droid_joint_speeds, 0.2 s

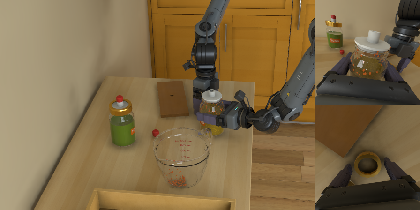R joints -9 21 -36 82 -23 -60 -59, 247 -165 20, 0 0 -100, -88 -47 0, 94. L joints 8 3 -83 28 34 49 -141, 302 -61 77, 49 -86 -10, -87 -50 0, 85. Torso joints 757. Base. Camera 1065 1208 1003, -36 -78 -52, -89 44 -5

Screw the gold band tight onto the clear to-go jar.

[0.05, 0.00, -0.09, -0.11, 0.08, 0.08, -0.03, 0.43, 0.00, 0.00, 0.00, 0.00, 0.00, 0.00, 0.00, 0.20, 0.000, 0.000, 0.000, 0.00]
